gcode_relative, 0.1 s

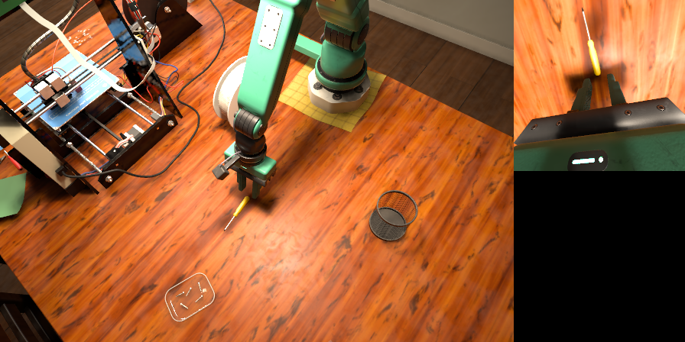R 414 16 32, 21 1 -98, 12 -99 2, 29. Camera 665 342 804, -34 -38 -86, -64 76 -9

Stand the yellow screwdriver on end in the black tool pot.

G91 G1 X0.7 Y0.1 Z-2.8 A0.0 B0.0 C0.0 S20.6
